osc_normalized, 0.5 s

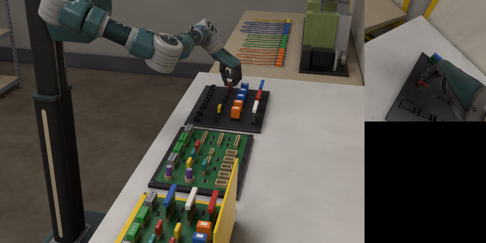R 522 226 44, 0 1 -100, 100 1 0, 6, tips 15 35 125, 24 55 126, 6 56 125, -10 40 66, -21 39 59. Base. Camera 792 -1431 697, -24 87 -44, 96 26 0

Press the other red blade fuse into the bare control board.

[0.020, -0.257, 0.368, 0.000, 0.000, 0.000, 1.00, 0.011, 0.084, -0.042, -0.010, -0.041, -0.016, -0.008, -0.044, -0.018, 0.000, -0.001, -0.033, 0.008, 0.001, -0.025, 0.000, 0.000, 0.000]
